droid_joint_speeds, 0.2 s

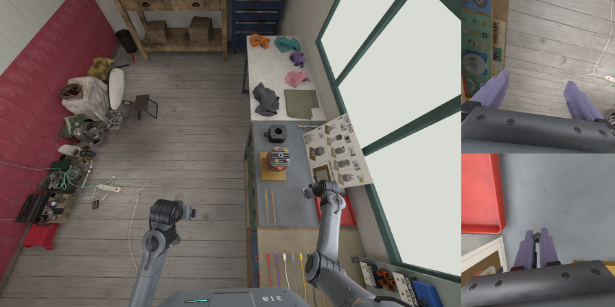R joints -2 6 33 73 -22 -74 -23, 349 -462 73, 0 0 -100, -19 98 1, 12. L joints -29 7 -11 135 1 -105 12, 250 200 288, 0 0 -100, 0 100 0, 94. Torso joints 778. Base. Head -2 66. Camera 219 -2 1008, 40 -1 -92, -3 -100 0

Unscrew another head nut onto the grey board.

[0.08, 0.05, -0.07, -0.50, 0.48, 0.38, 0.32, 1.00, 0.00, 0.00, 0.00, 0.00, 0.00, 0.00, 0.00, 0.00, 0.000, 0.000, 0.000, 0.00, 0.00, 0.00]
